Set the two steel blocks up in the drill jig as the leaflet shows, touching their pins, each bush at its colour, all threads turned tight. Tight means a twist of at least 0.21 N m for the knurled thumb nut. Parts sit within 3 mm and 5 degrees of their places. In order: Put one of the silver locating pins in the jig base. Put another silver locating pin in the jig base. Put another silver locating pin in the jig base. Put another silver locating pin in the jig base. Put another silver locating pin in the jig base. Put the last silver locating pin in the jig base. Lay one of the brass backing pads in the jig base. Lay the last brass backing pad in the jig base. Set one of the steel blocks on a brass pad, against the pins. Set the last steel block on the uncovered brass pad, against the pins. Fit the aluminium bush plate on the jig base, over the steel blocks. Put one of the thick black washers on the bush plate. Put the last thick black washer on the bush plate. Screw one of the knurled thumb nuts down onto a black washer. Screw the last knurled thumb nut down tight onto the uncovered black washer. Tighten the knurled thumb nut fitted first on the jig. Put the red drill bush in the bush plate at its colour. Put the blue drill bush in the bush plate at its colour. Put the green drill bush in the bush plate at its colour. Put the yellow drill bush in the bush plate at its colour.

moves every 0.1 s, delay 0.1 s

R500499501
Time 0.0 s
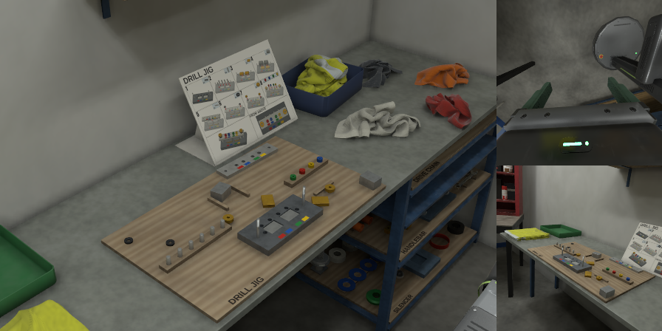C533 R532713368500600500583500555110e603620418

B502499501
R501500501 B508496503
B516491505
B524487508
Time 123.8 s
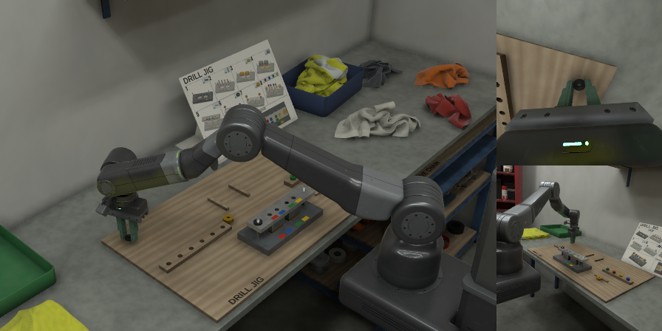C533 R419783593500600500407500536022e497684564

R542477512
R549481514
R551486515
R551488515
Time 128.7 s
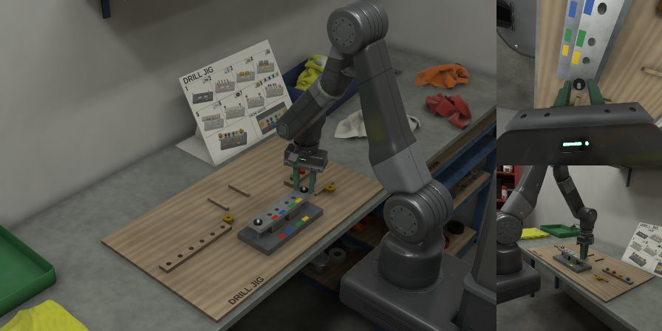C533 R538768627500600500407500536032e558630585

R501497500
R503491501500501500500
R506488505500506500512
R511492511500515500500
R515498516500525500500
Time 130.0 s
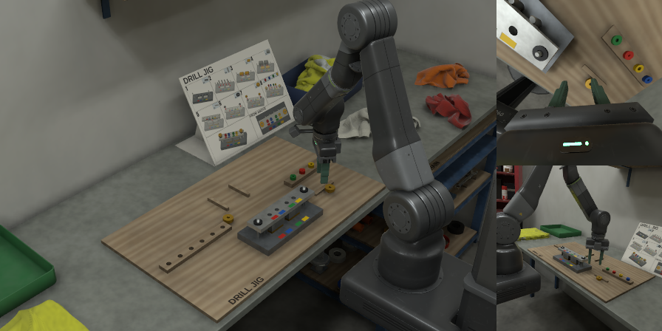C533 R553769644500600500498500600044e565633595

R514513514500541500500
R512514512500536500500
R507513508501525500500
R503510503501515500500
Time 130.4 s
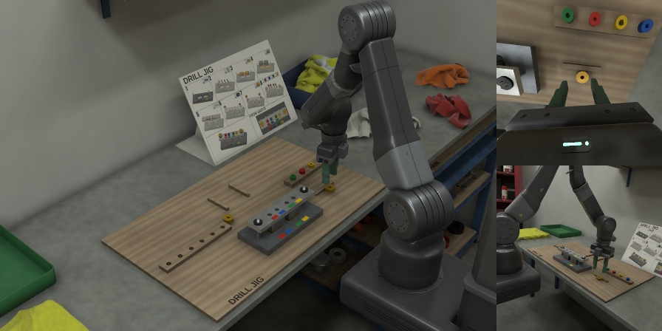C533 R559776652500600499559501581044e566638605

R502505499
hold
R500499499500500500500
R500499499
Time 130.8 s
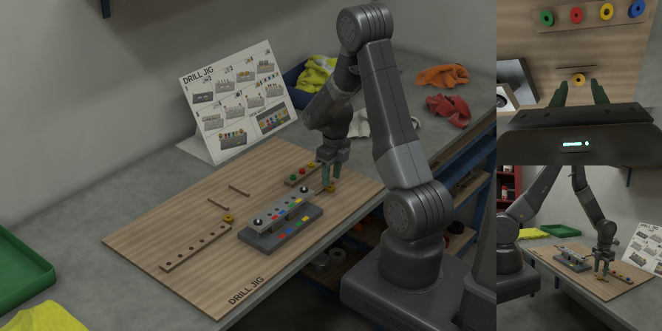C533 R560778652500600500566500575044e565639606

R500503499
R500512498
R500517498
R500516498
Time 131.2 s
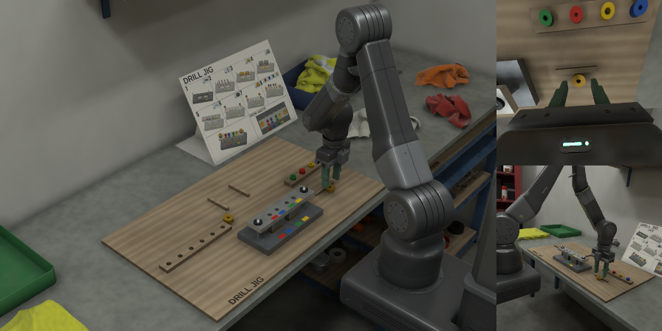C533 R560781652500600500566500575044e564642609

R500511498500500500460
R500505499500500500460
R500500499500500500460
hold
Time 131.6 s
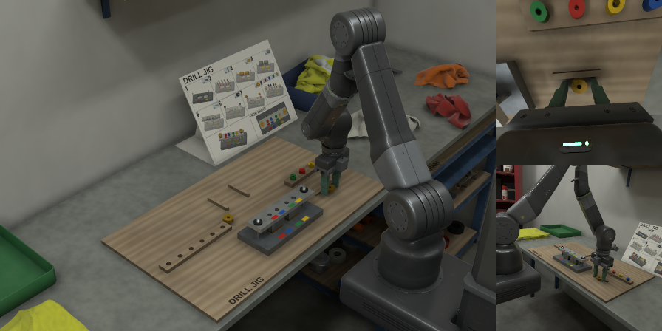C533 R560786652500600500566500575044e563644611

R500499499501500500462
hold
R500499499500500500500
hold
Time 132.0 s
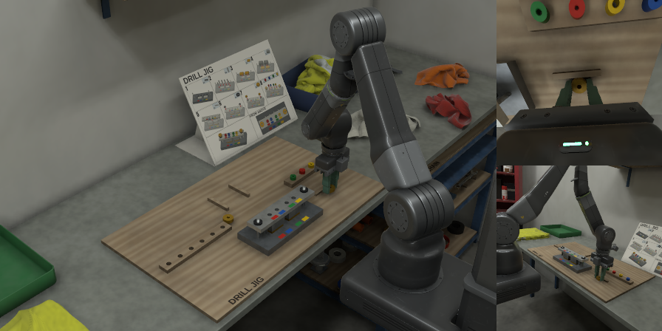C533 R560785652500600500566500575027e562644611

R501497499500499500500
R501492499500498500500
R499486498500494500500
R497483496500487500500
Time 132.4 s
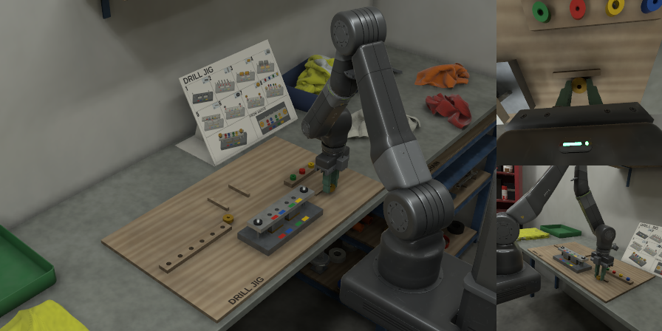C533 R560783652500600500564500577027e564642609

R496482494500478500500
R494484492500469500500
R492485491500463500500
R492486489500459500500
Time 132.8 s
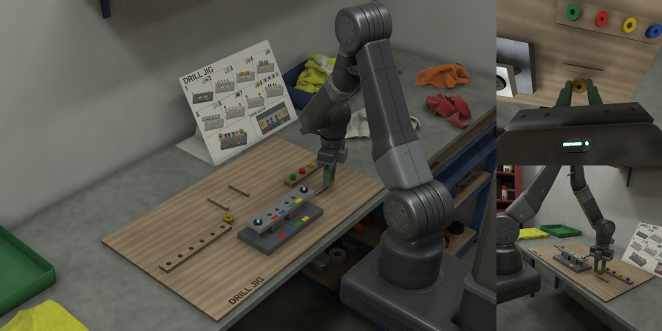C533 R557776649500600500531500595027e564637602

R491487489500458500500
R490489488500458500500
R490490487500457500500
R490490487500457500500
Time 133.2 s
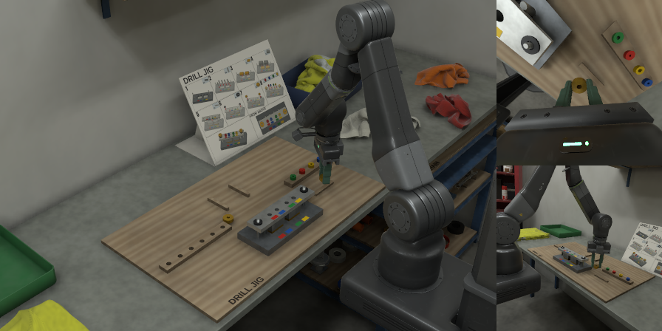C533 R554772645500600500475500597027e564634598

R490489488500457501500
R490489488500457501500
R491490487500457500500
R490490487500457500500
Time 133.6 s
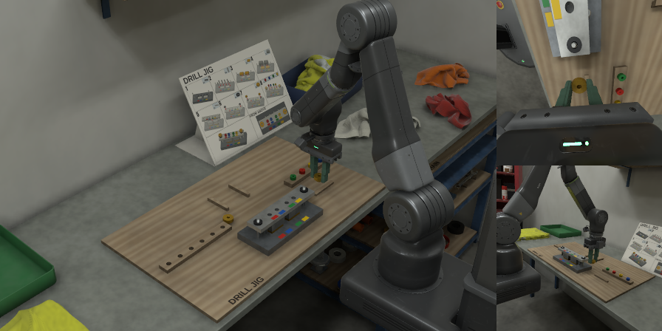C533 R549767640500600500421500562027e564631592

R490490488500457500500
R490489488500457500500
R490490487500458500500
R490491487500460500500
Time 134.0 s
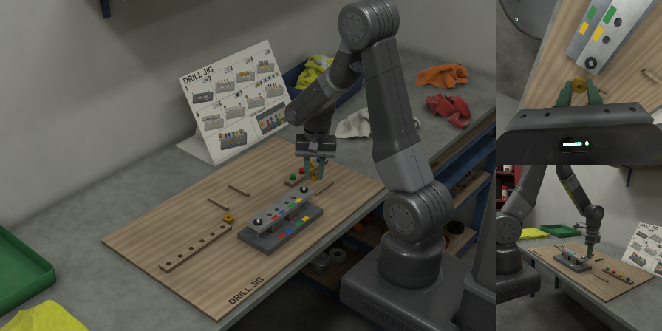C533 R545763635500600500400500500027e564628586

R489492487500465500500
R489495487500474500500
R491500488499482501500
R495506493499491501500
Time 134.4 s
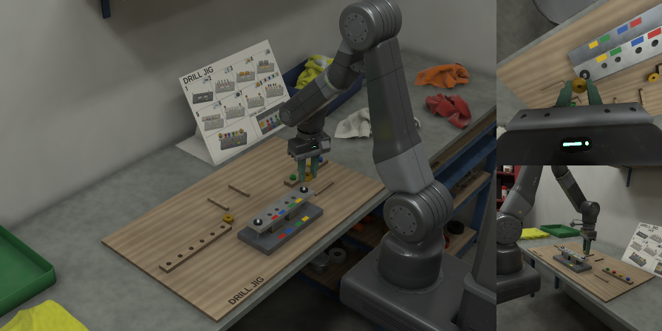C533 R540760629501600500413501451027e564627580

R498508497500497500500
R500505499
hold
R501499499
